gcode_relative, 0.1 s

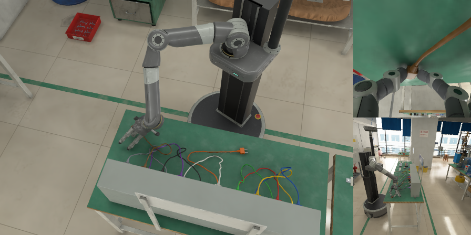R 629 -247 804, 11 -53 -84, 98 17 1, 16, tips 0 -21 175, 30 120 161, 0 19 177, -30 121 160. Base. Camera 1091 554 2471, -35 -35 -87, -64 77 -5

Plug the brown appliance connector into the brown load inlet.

G91 G1 X0.6 Y0.2 Z8.3 A-0.1 B0.1 C1.0 S0.5
M100 (index) 0.0 -2.8 2.0
M100 (middle) 0.0 0.9 1.9
M100 (ring) 0.0 -1.8 1.0
